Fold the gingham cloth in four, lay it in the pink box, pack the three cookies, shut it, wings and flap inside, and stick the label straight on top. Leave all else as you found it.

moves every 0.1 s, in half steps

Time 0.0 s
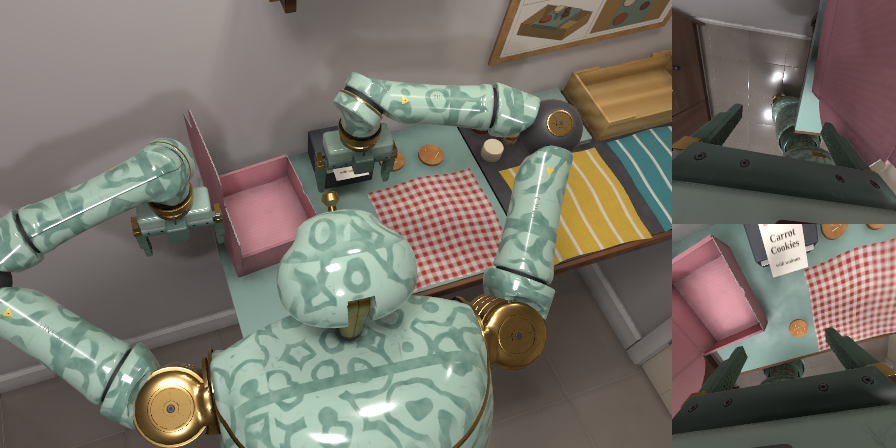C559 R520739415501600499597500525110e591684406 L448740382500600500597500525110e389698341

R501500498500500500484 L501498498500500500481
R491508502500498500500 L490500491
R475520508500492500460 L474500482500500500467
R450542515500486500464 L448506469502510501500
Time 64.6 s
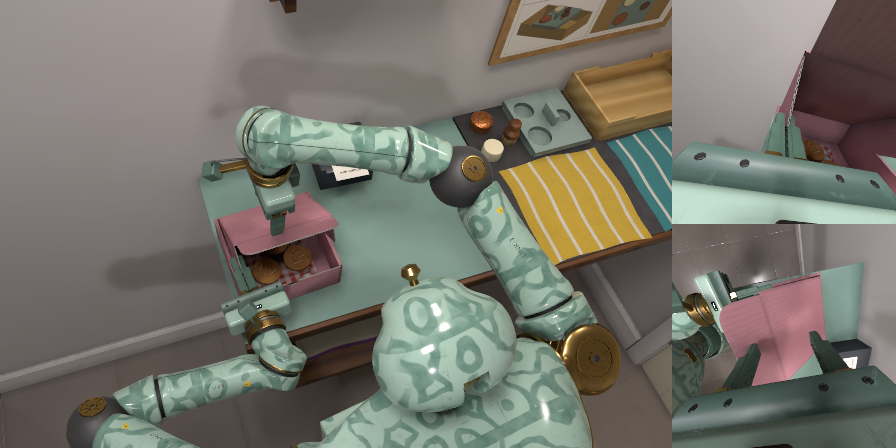C559 R484730391497600506462493592069e556690386 L468759385459505591591497541001e425747305

R513534475
R508540480
R507546486
R504546493
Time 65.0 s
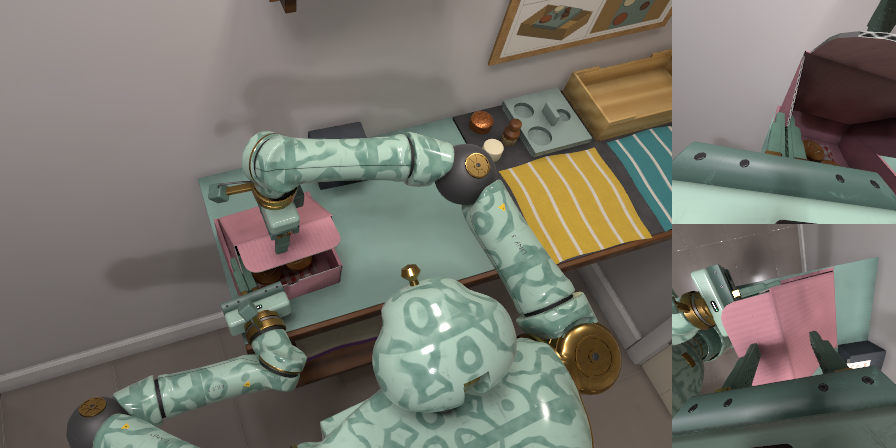C559 R485737387497600507462493592069e559693390 L468759385459504591591497541001e425747305

R501544498500500500496
R496542507
R494542517500500500495
R491534522
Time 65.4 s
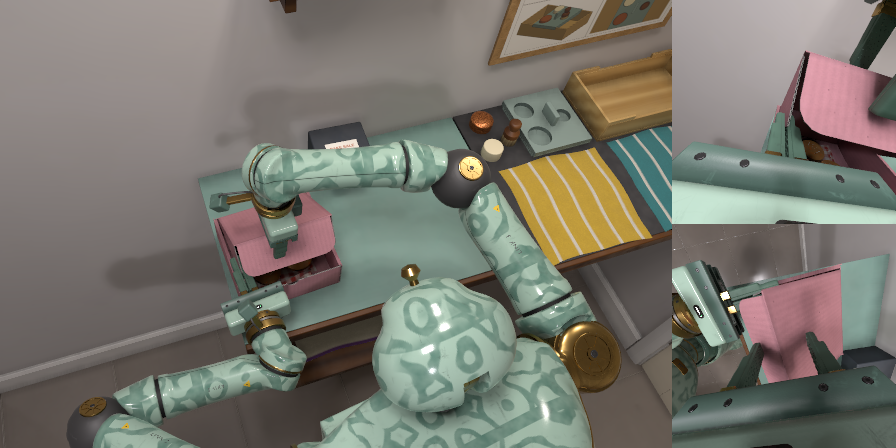C559 R485746388497600506462493592060e558699392 L468759385459504591591497541001e425747305

R492524525 L501498498498500499519
R494512515
R499504506
R500500500
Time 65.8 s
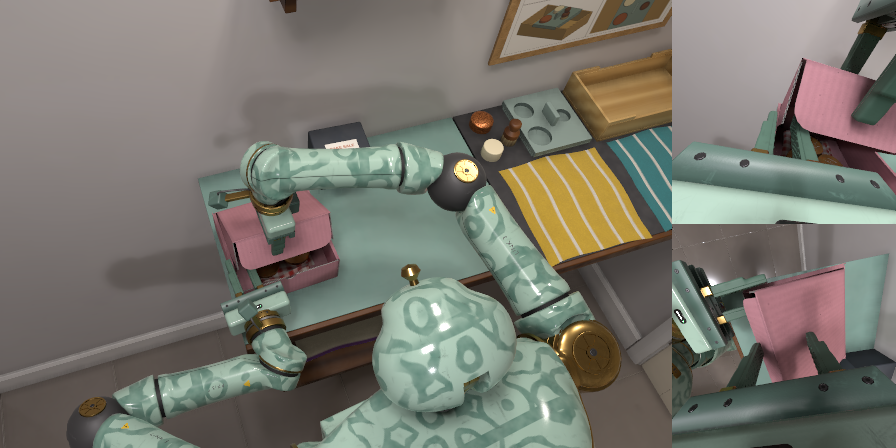C559 R484749392497600506462493592060e557701392 L468759385459505591591497541020e425747305

L502500496
L509498482
L516498465
L514500455e503518486
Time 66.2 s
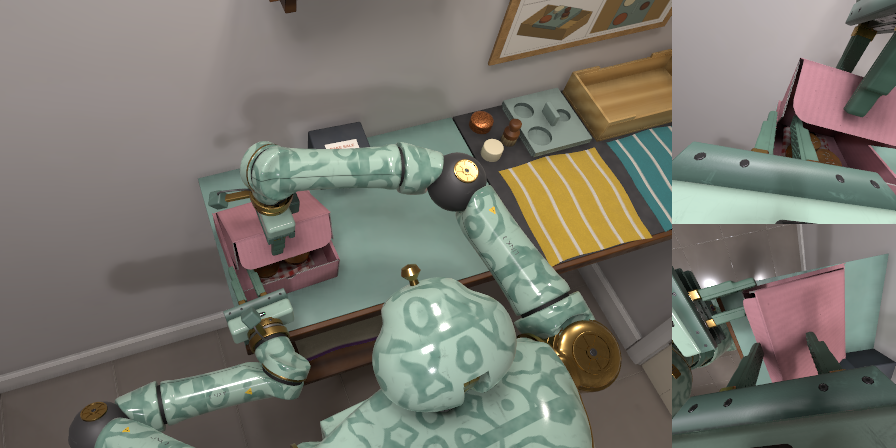C559 R484749392497600506462493592060e557701392 L470759381459505591591497541020e425750304

L508506454e498512479
L483522460500500500500e483496462
L457540466498500499480e472478445
L442544477494502499500e464460439
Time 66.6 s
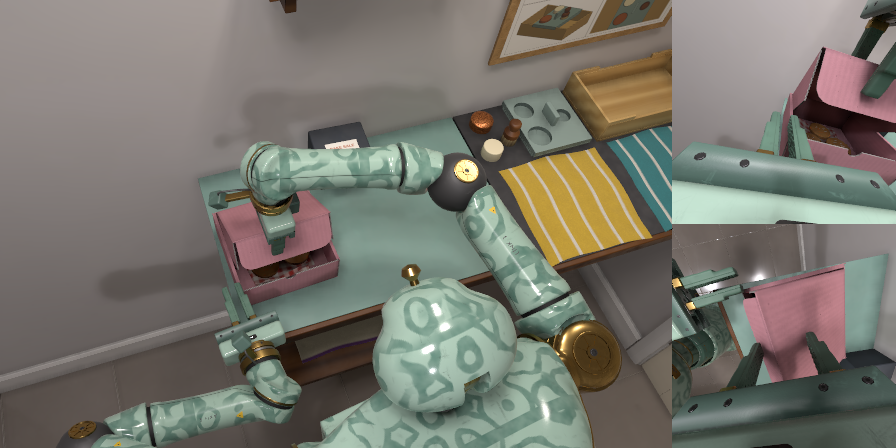C559 R484749392497600506462493592060e558701392 L465765373459506591591497541000e422749296

L441538488489506499500e467448442
L445520510481510497500
L449502534473514495500
R501500498 L450482562463518494500
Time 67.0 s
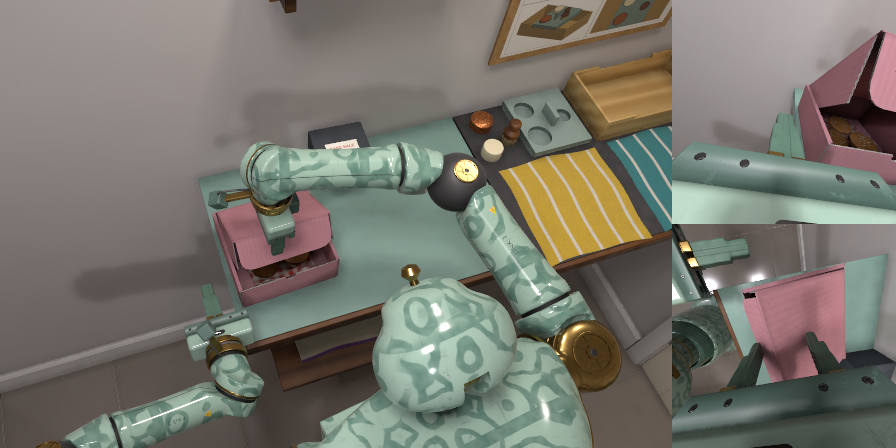C559 R484749392497600506462493592060e558701392 L453768377467521592594501534000e416736286

L451468583454522494500e486392497
R501502498502500501500 L452456592447526493500e496382516
L452454592446528490500e509384531
R501502498 L460456583451526490500
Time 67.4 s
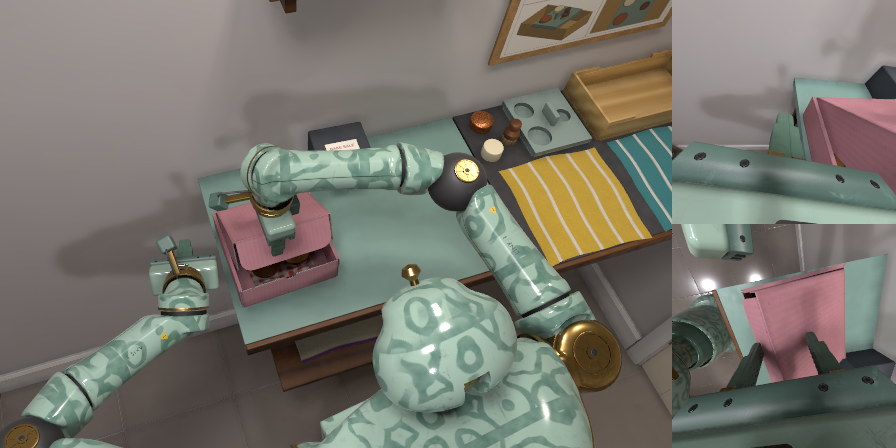C559 R484749391496600507462492592060e558701392 L442760396485555582599505515000e415713289

R501502498 L467462573457524491500
R501504498502500501500 L483474568461522493500
R501504498 L500490565463520494500
R501504498502500501500 L526514563460520495500
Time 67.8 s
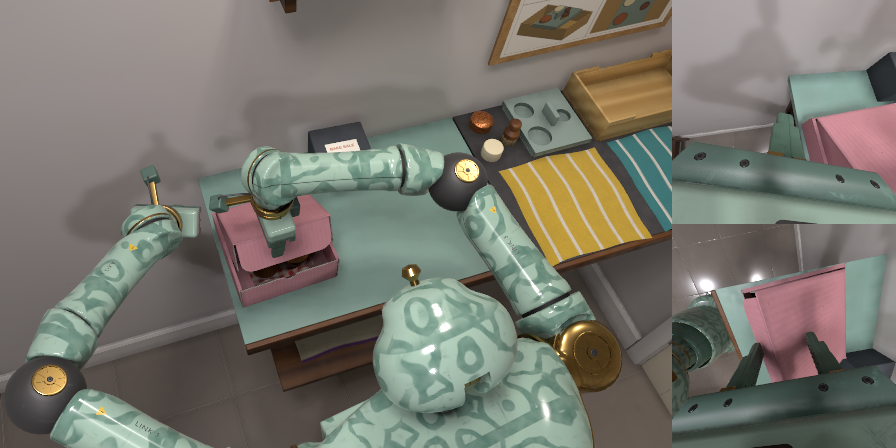C559 R484750391496600508462491592060e558701392 L438755409497574567600503501000e422697304

R503504499 L553536563456522493500
R503504499502500501500 L571548564454522492500
R503506499 L573552563456522493500
R501506498502500501500 L567546553463520494500
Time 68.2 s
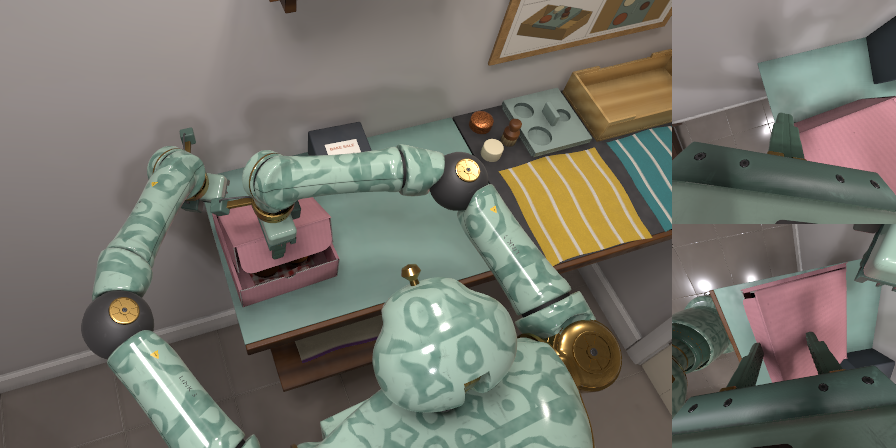C559 R484751391495599510462489592060e558702393 L453766424512593536598494483000e438703329

R501506498502500501500 L555536537471514494500
R501504498502500501500 L538522513481508497500
R501506498504500502500 L525510486491504500500
R502506496 L518504469
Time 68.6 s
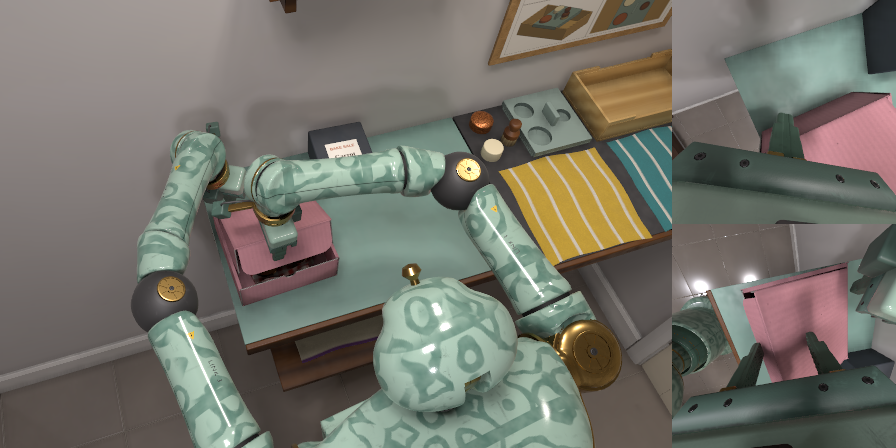C559 R484752391494599512463487592060e559702393 L461770425515596523597490478000e450710341

R502506496502500501500 L514500464500500500500
R502512496506500501500 L509500473
R503522495512500504500e503516506
R502528492514500507500 L503500495
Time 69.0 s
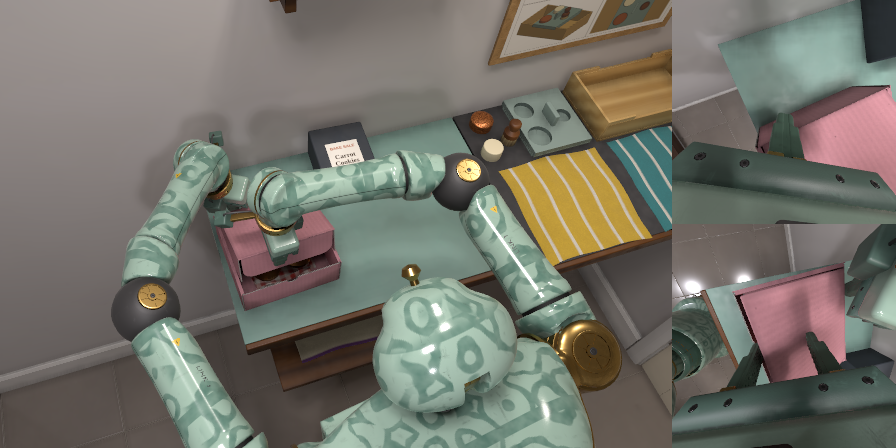C559 R485756390493598517463481591060e560704394 L463771421515596524597490478000e445707337

R502530492514500507500
R505530491513500505500
R504532493512500504500
R503524495
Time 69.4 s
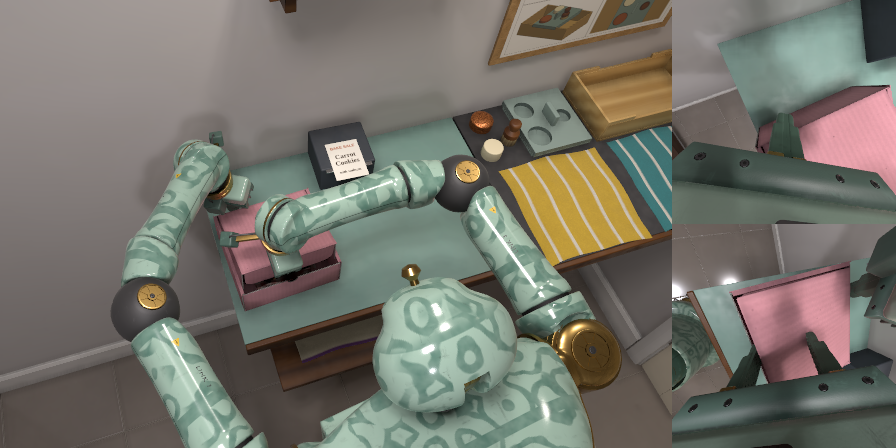C559 R485762388489596527464471589060e560706395 L463771421515596524597490478000e445707337

R501512498502500501500
hold
hold
hold
R503508495487500495524
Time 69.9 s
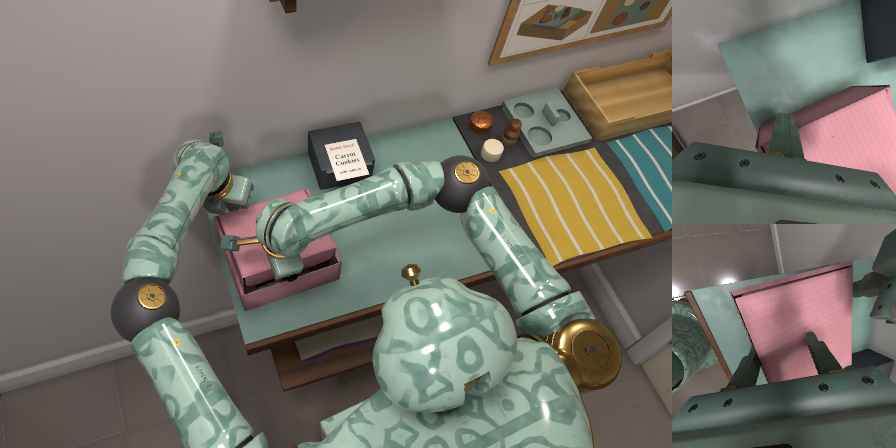C559 R485763388489596527464471588060e560707395 L463771421515596524597490478000e445707337

R505514491472500488500
R504514488465500484500
R504508488463500485500
R503504490461500484500
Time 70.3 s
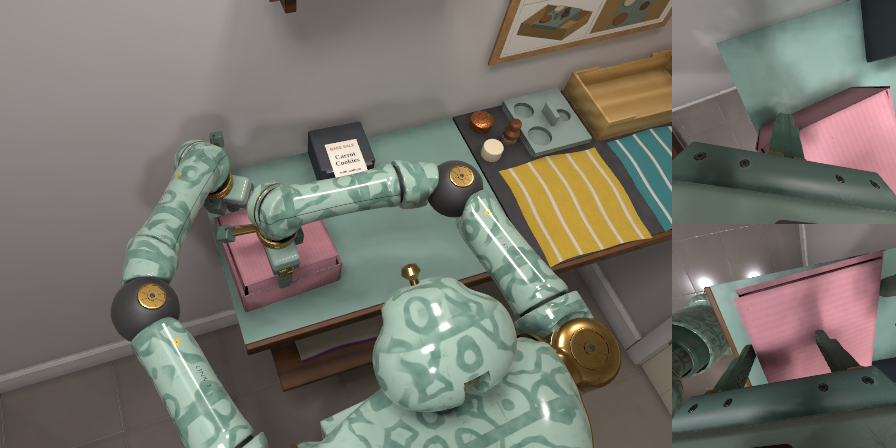C559 R486765386498600505462495592084e559711395 L463771421515596523597490478000e445707337

R503504495463500485500
R501508498472498490500
R501512498481498493500
R501508498490500497500
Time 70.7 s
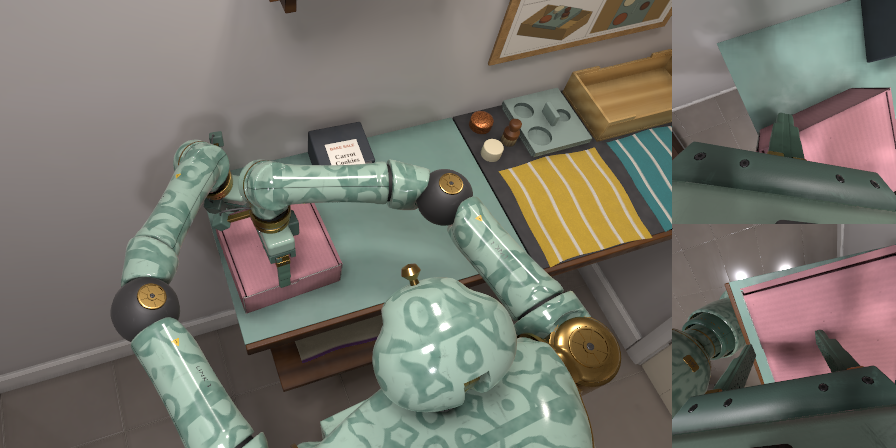C559 R486767385507598484462518591084e555714393 L463771421515596523597490478000e445707337

hold
R501504498
hold
R501500498 L500498500
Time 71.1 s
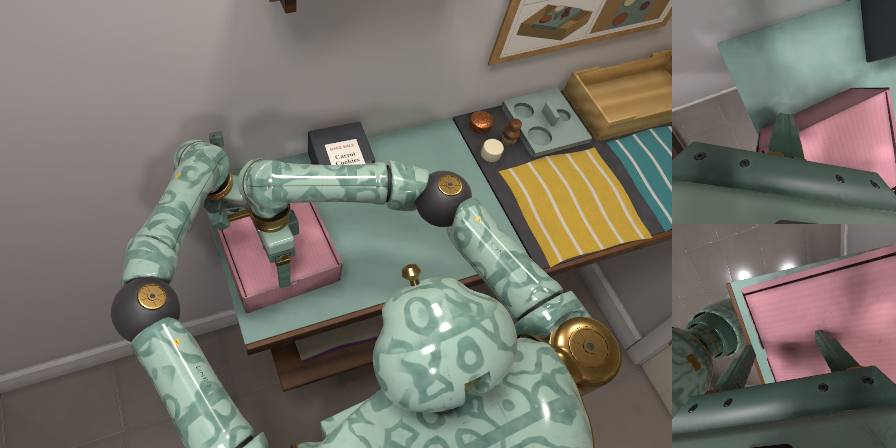C559 R486767385506598483462519591084e555714393 L463771421515596523597490478000e445708337

R501482498499500497500 L500492500
R502462501501500498496 L499484502e505488503
R506452505506500501500 L498474504e509484505
R515456515513502505485 L499466506
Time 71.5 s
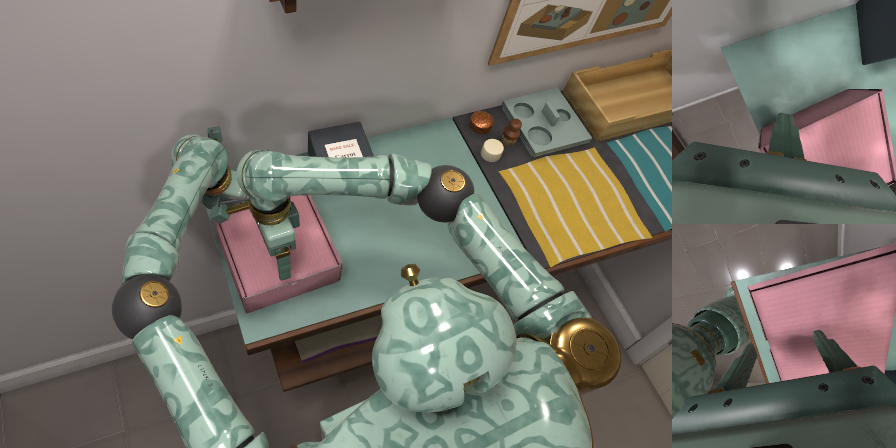C559 R487760386507599485462516591067e555710392 L463767422515596523597490478000e446706337

R529472535527502509500 L499462506
R541490555540504514481 L498462504497500501500
R555502573553504519500 L499464497495502504500
R563504582561504520484 L501470489495504506500
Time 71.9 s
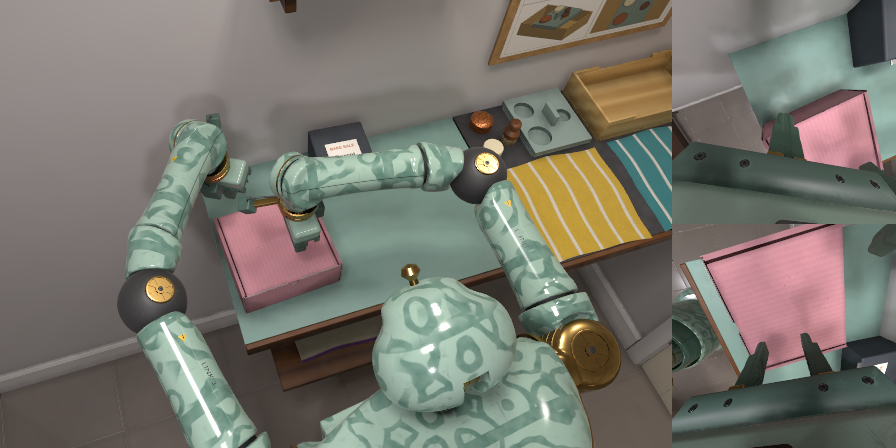C559 R496758399495598517465482592033e568706399 L462759422514597521597491477000e448703338

R568506587563506521500 L502476479492504507500
R568508587565506522500 L502482470486504509500
R568514587565504522500 L503482459483506511500
R570518586565504522497e583544518 L506484454482510513500e498484495
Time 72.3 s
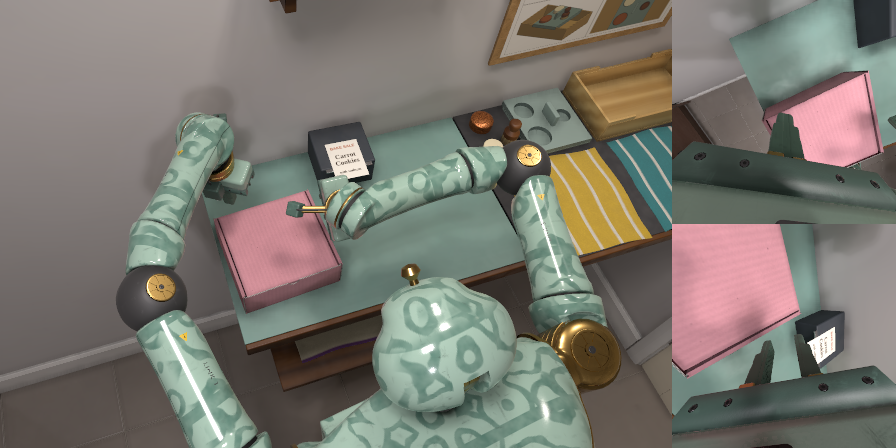C559 R511761418481578560475437574027e587708405 L463756415507599511596496474000e449698337

R571522584563506521500 L506484454482510513500
R566522577560506520500 L505488460484508510500
R552516561548504516500 L502492470489504508500
R534508538533502510500 L502494479493502505500
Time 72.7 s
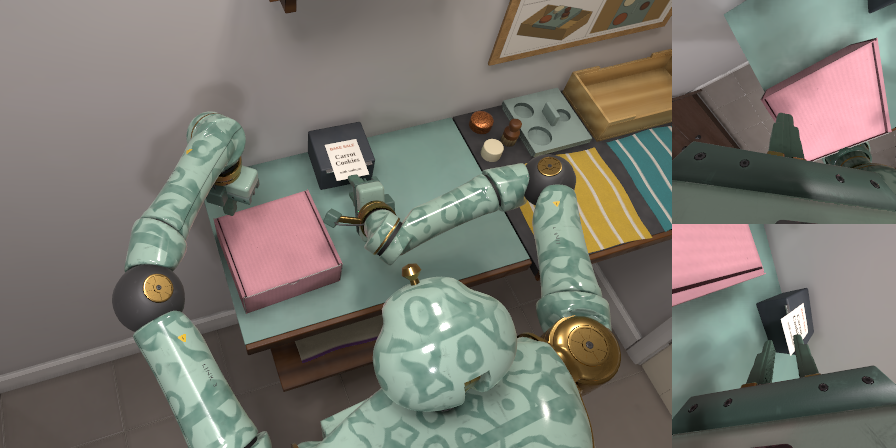C559 R523765432475548584487412546027e602719407 L464754408501600502595500469000e448695336

R518502518518502505500 L500496487494502503500
R506500505
L500500500500500500500
hold
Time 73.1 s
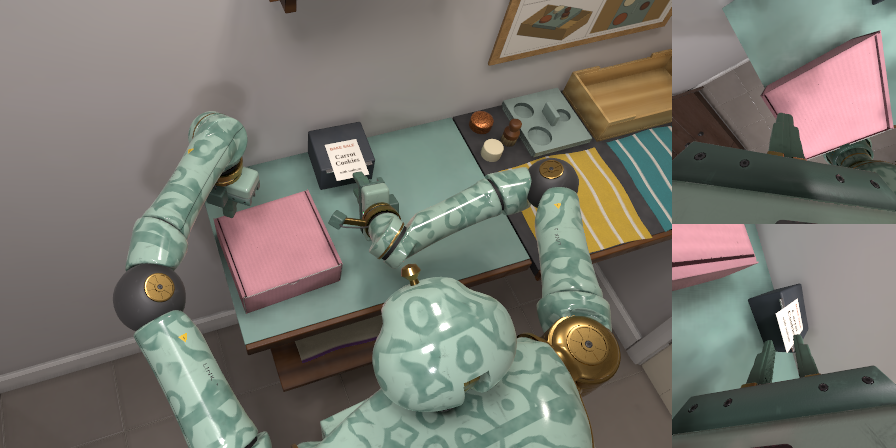C559 R524765434475543587488410541027e604721407 L464753407500600500595500469000e449695336

hold
R494504511 L501498498
R489508521502498501500
R487510529
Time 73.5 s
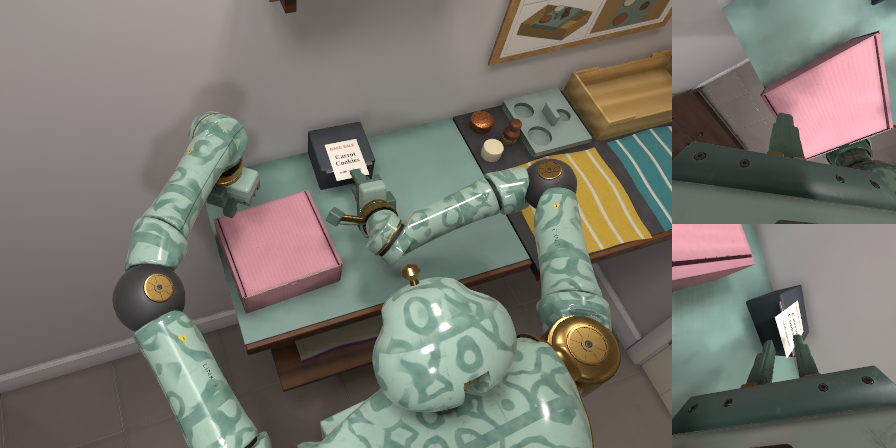C559 R523767437475542587488409541027e604722407 L464753407500600500595500469000e449695336

R487510529
R490506524
R494502515
R498498508
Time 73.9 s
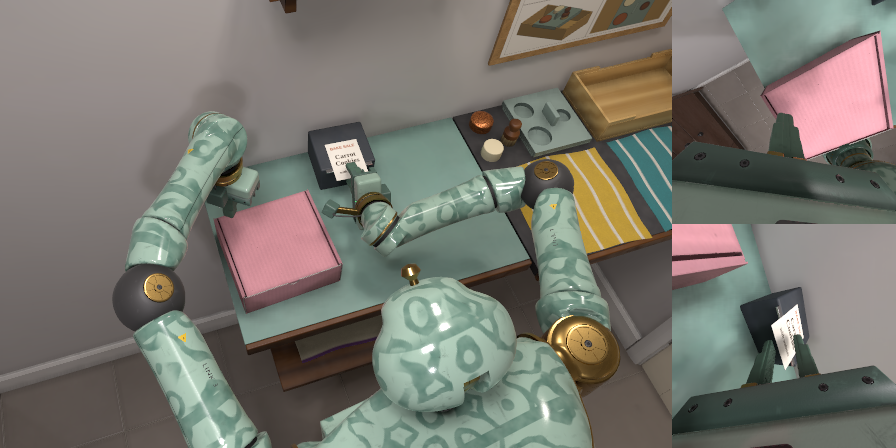C559 R521768441475542587488409541027e603722407 L464753407500600500595500469000e449695336

hold
hold
R501498498500500500473
hold
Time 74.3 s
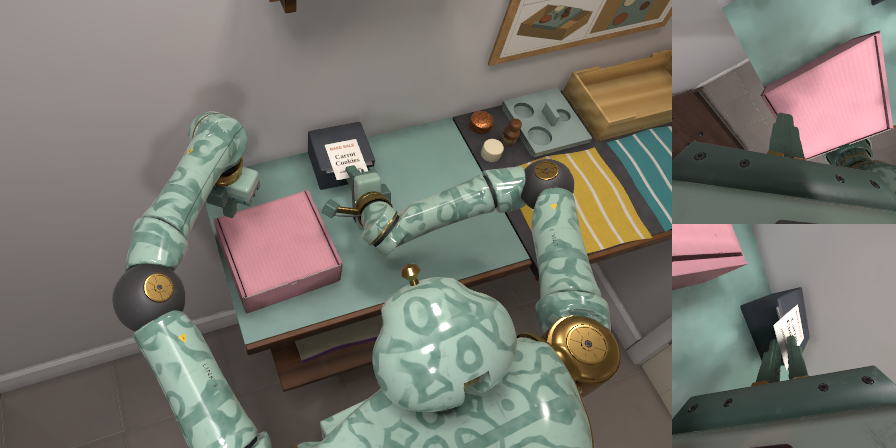C559 R521768441474542587488409540002e603722407 L464753407500600500595500469000e449695336

hold
R500510500498500499500
hold
hold
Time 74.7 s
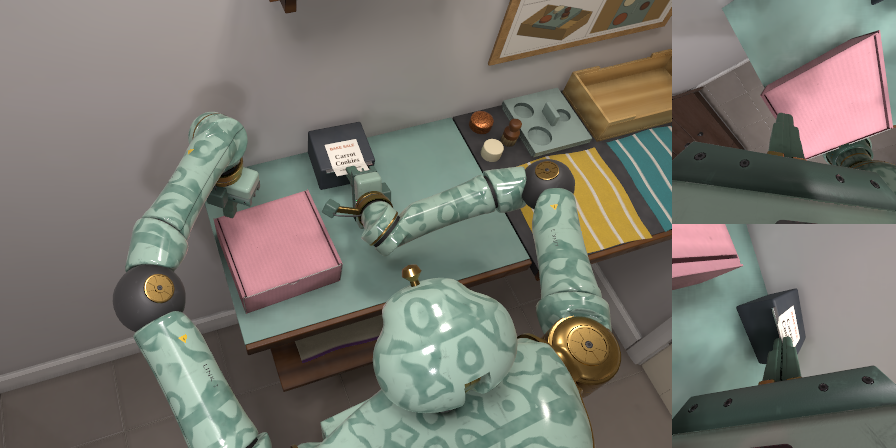C559 R521767442474540588488409539000e603722407 L464753407500600500595500469000e449695336

R501492498e500486500
R503474495e504474500
R506446485
R508430472
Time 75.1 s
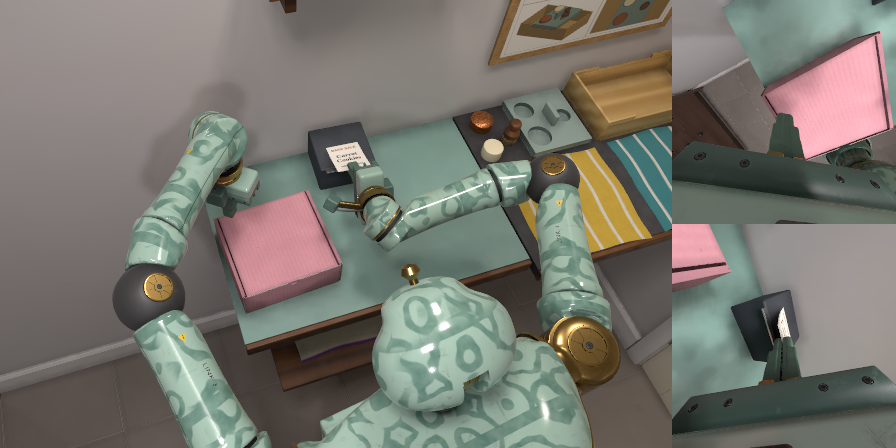C559 R522759440474542587488409540000e604718407 L464753407500600500595500469000e449695336

R502434465
R491448457500498500500
R472468441500496500500e464478500
R455484425498494499500e440484498
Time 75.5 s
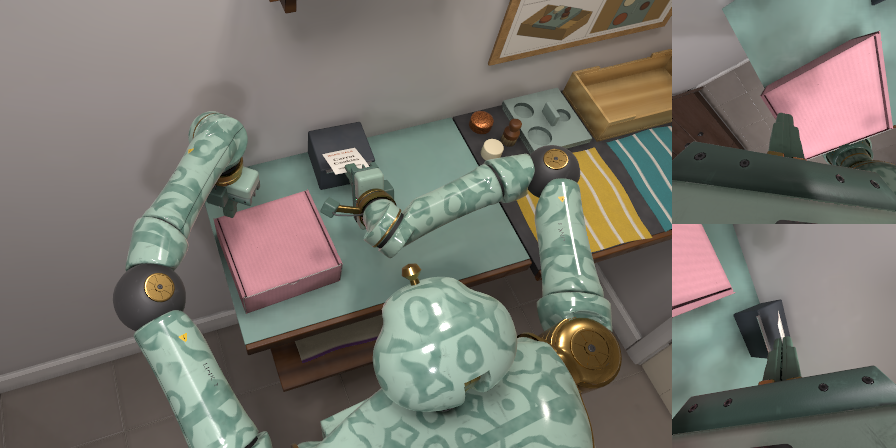C559 R518750429472542586487409540000e601712407 L464753407500600500595500469000e449695336

R438496407498494499500e412490495
R426502394498492499500e394494488
R423502388498492499500e385492479
R425502392498492499500e388490469
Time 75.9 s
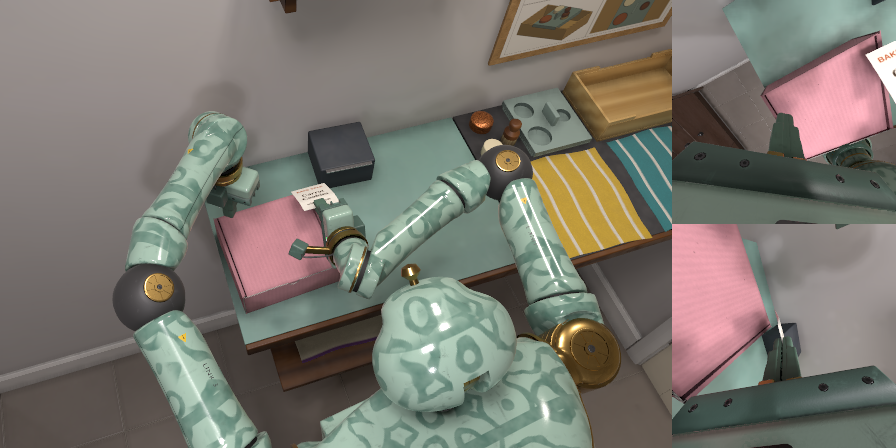C559 R503750407468544584484410541000e580710404 L464753407500600500595500469000e449695336

R431506411500492500500e403494466
R439510430
R449516456
R459516474
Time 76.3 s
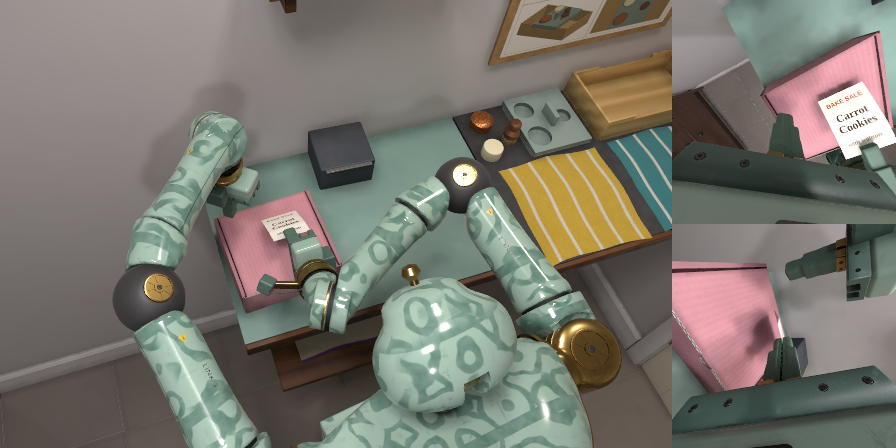C559 R490753395466543583483410540000e562710397 L464753407500600500595500469000e449695336

R477512488
R494504495499498502500
hold
hold
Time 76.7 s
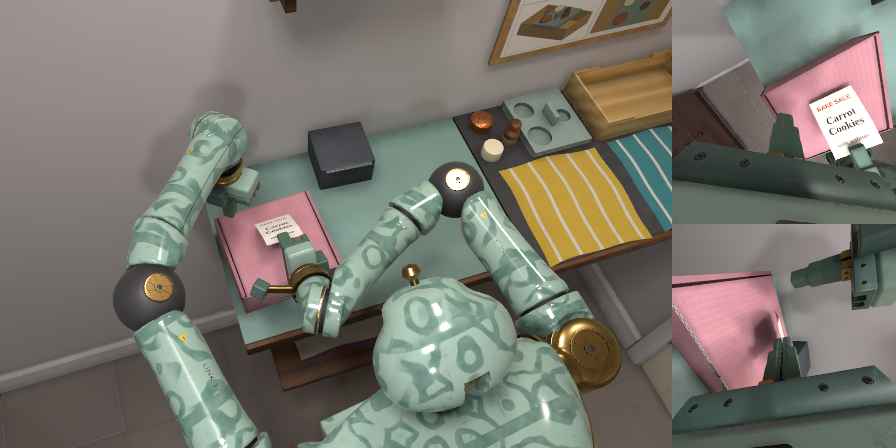C559 R489754394465543583484410540000e560711395 L464753407500600500595500469000e449695336

R499510502 L518506500
R496522503503498499500 L538514501
R499530497 L566522503
R504532493 L580528503
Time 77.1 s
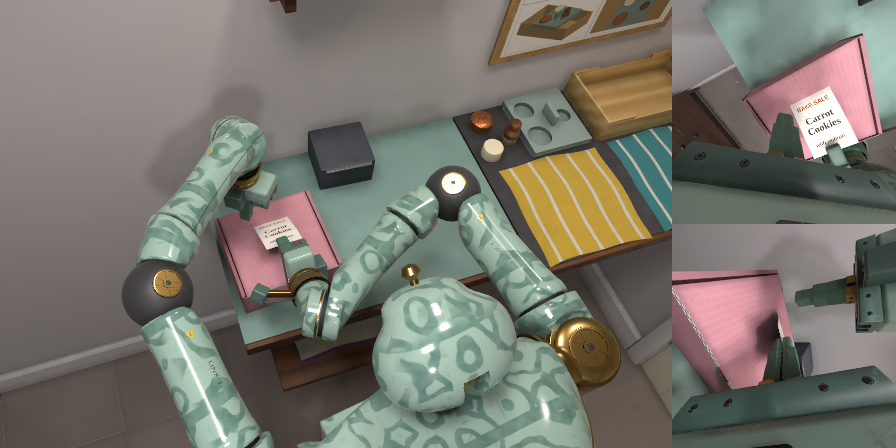C559 R488759394464543583483410539000e559714395 L473757407500600500595500469000e451695338

R505530491 L571534503
R505526491 L548536502
R501516494 L527534500
L510532498
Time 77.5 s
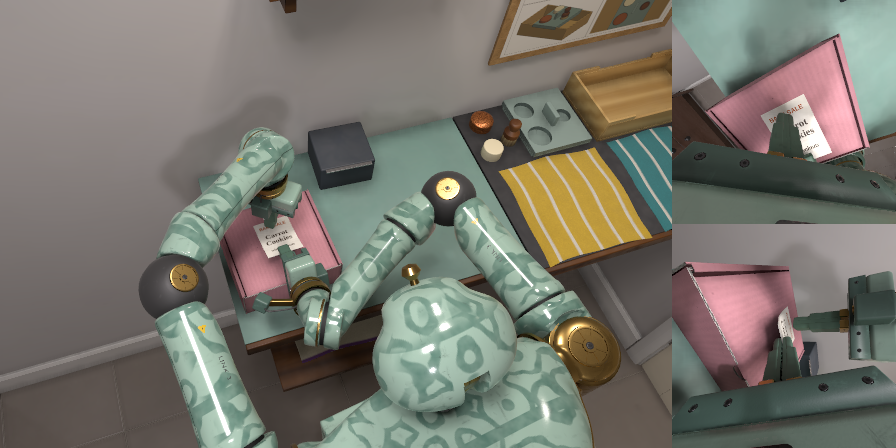C559 R489763392464543583483410539000e558718395 L482765408500600500595500469000e455698341

L503528499
R501500498500500500513 L500524500
L501514498
hold
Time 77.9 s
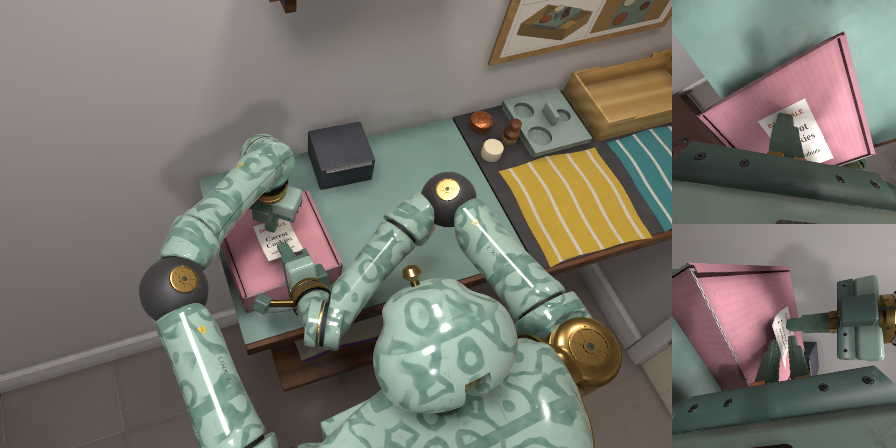C559 R489764392464543583483410539013e558718395 L482767408500600501595500469000e455700341

hold
R500498500
R506496489
R509494478
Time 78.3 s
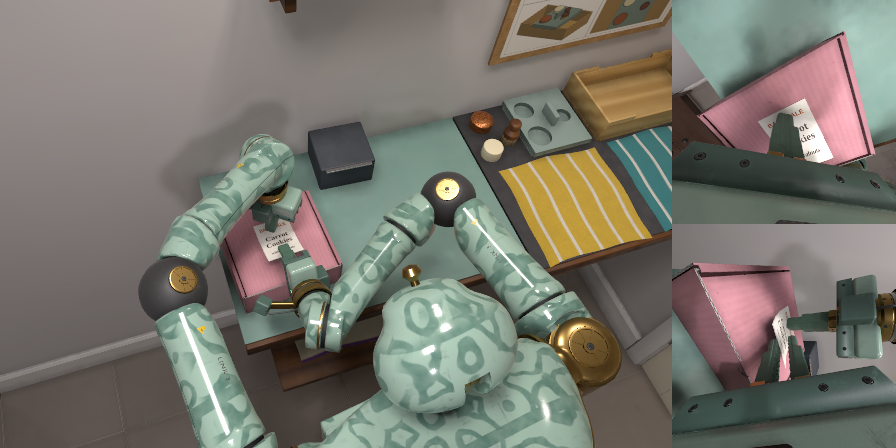C559 R489763391464543583483410539013e558717395 L482767408500600501595500469000e455700341

R512494472
R512494472
R509496482
R503498495
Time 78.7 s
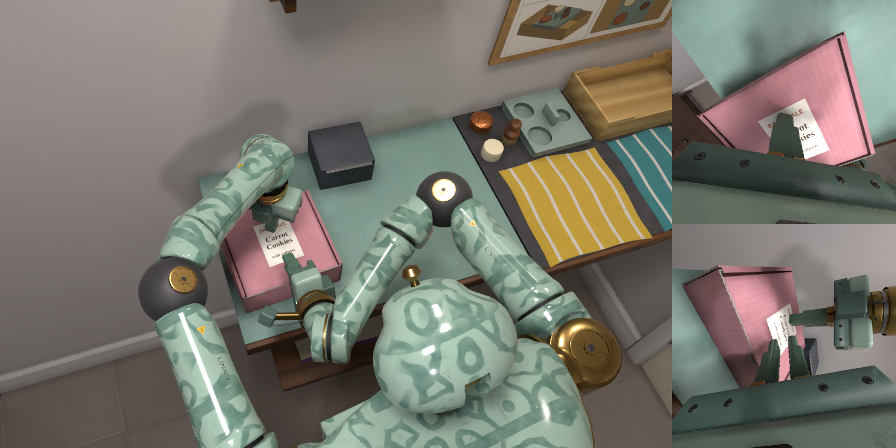C559 R492762386464543583483409539013e555715393 L482767408500600501595500469000e455700341

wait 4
R499500502
hold
hold
hold
R512498504 L503496495
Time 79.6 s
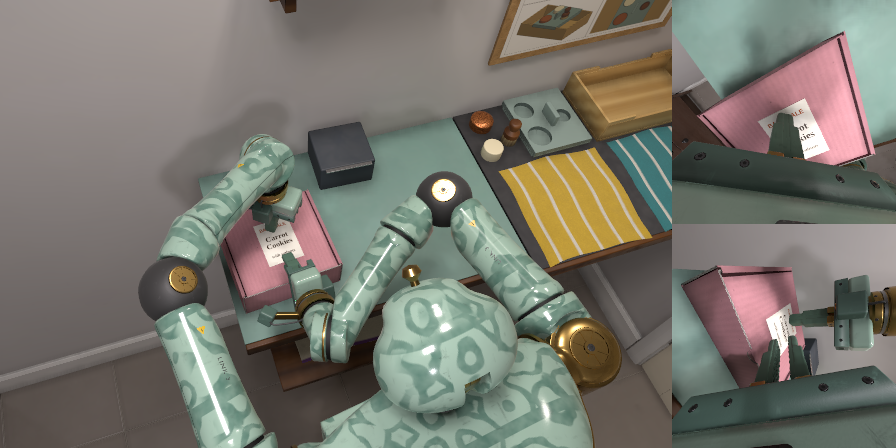C559 R491762386464543583483410539013e555715393 L482767408500600501595500469000e455700341

R525496508 L506486489e501480494
R547490513 L511486474
R566484516500500500524e546462524 L516496461
R581482522 L511514474
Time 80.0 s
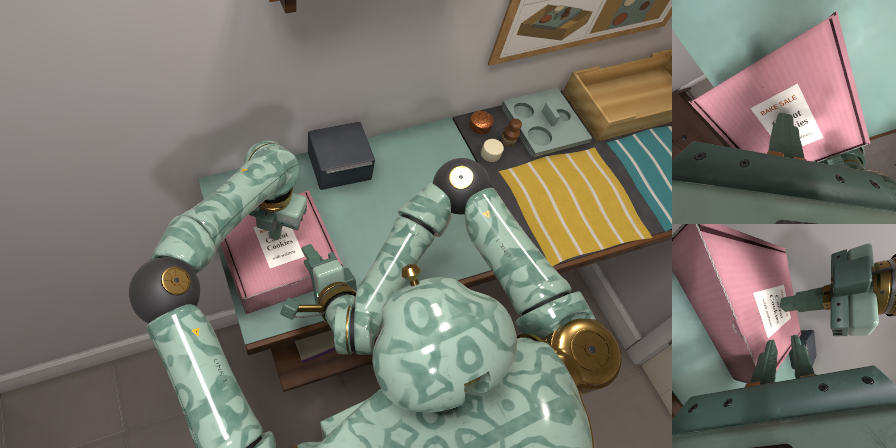C559 R502760389464543583483410539035e562711397 L485766402500600500595500469000e453696339

R590482526500502500540 L503524495
R587484527
R576486523500502500509 L500508500
R555490520 L502496496
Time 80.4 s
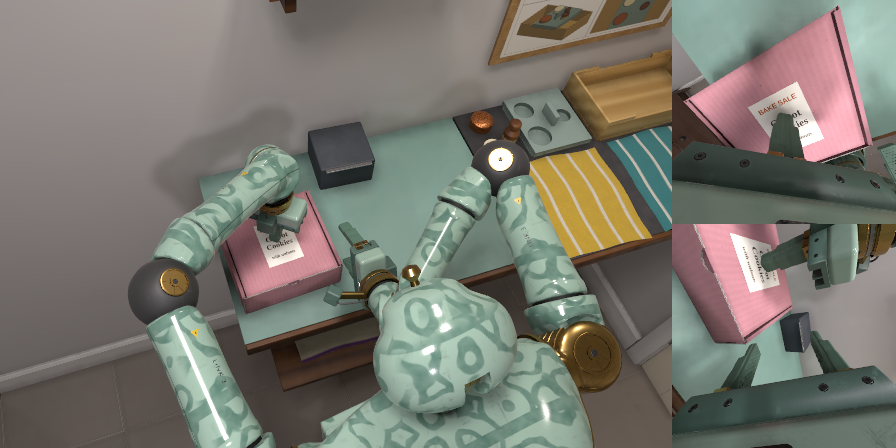C559 R518757394464543583483410539070e577704402 L485768403500600501595500469000e452697339

R536492514 L506484489
R518496505 L511484474
R507498499 L515496463
L509516473
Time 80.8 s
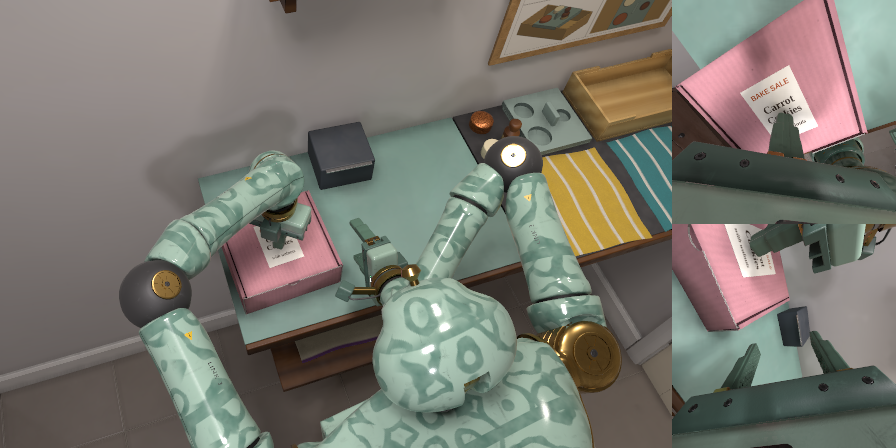C559 R523756395464543583483410539070e582703403 L487766397500600500595500469000e451694337

L503524495
L499518502
L500508500
L502494496
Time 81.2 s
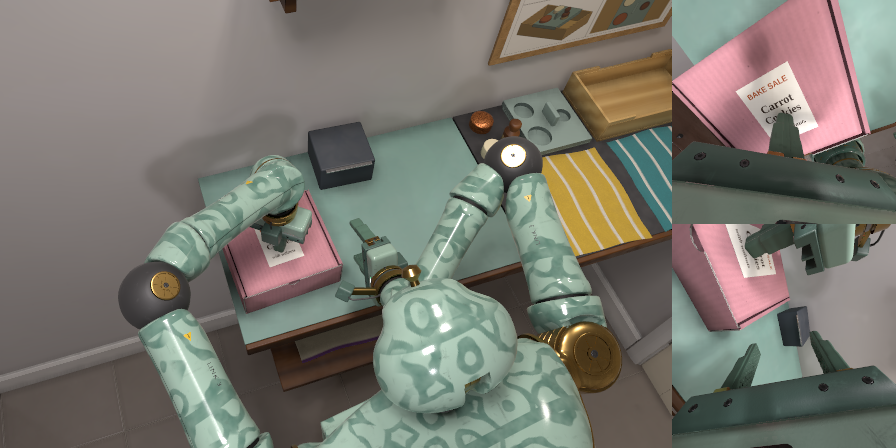C559 R523756395465543583483410539070e582703403 L487768397500600501595500469000e450695337

L504484488
L511484474
L515496463
L511512474
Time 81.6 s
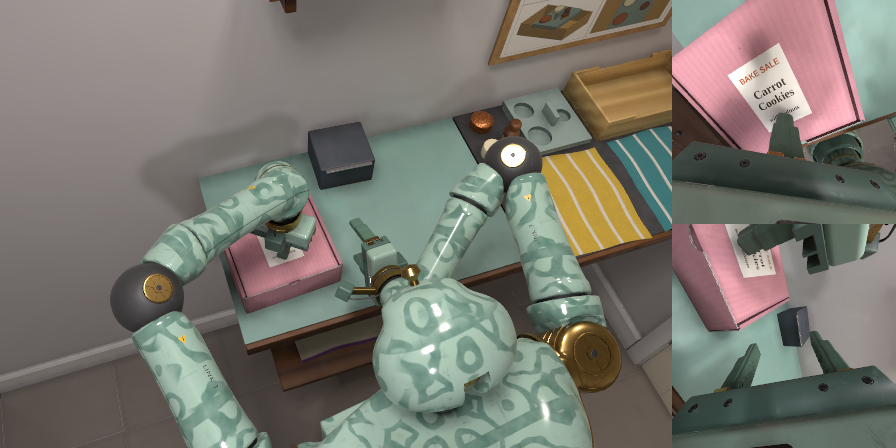C559 R523756395465543583483410539070e582703403 L489766392500600500595500469000e449692335

L503520495
L499516502
hold
hold
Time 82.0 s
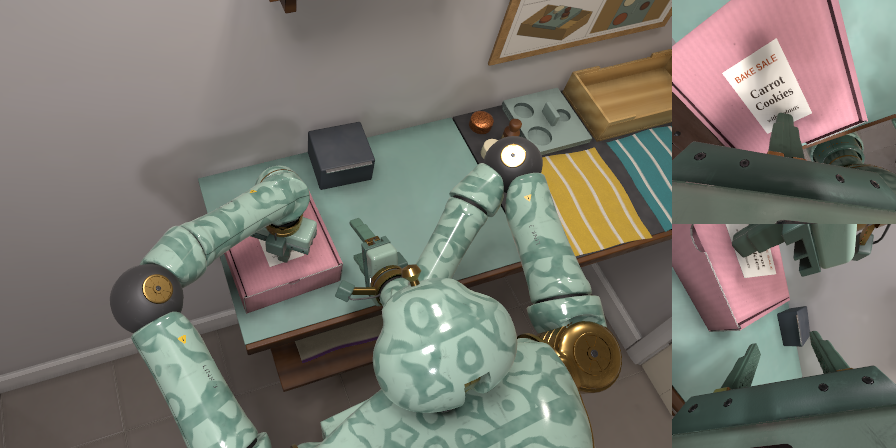C559 R523756395465543583483410539070e582703403 L489768392500600501595500469000e448693335

hold
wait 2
L498488499
L496466498497500501522
L487446495
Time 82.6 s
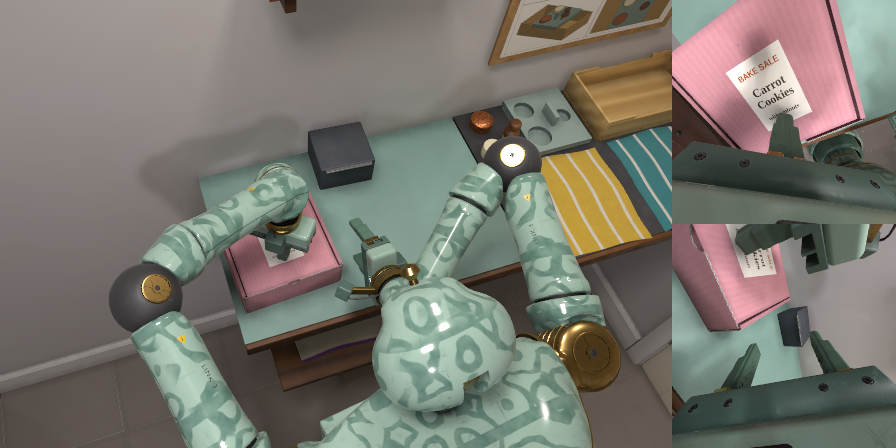C559 R523756396465543583483410540070e582703403 L489765392500600500595500469002e448692334

L473438486500500500540e486464470
L449434476500500500540e471464456
L432434470500500500528e461466444
L438446472
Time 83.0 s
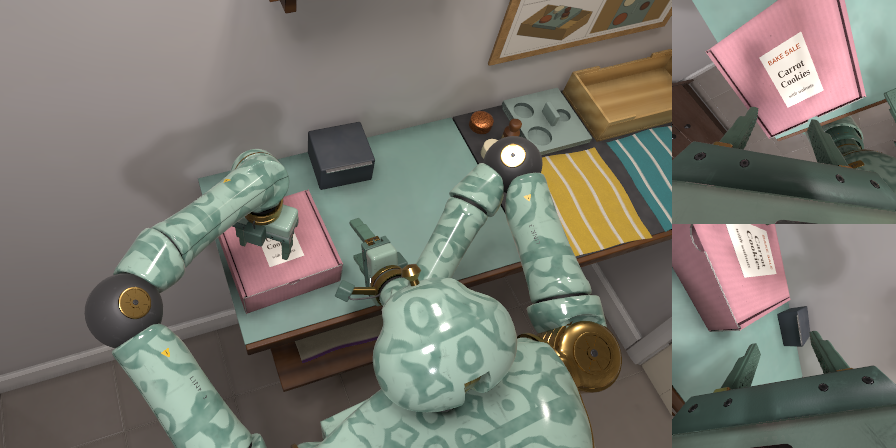C559 R523756396465543583483410539070e582703403 L479752388500600500595500469070e443685326

L456460480
L479480489
L493494496
hold
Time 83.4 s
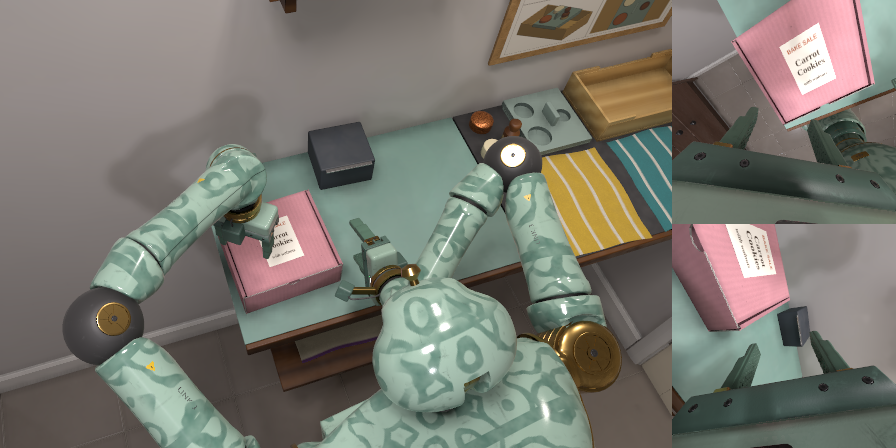C559 R523756396465543583483410539070e582703403 L473746385500600500595500469070e440683321

hold
hold
hold
hold
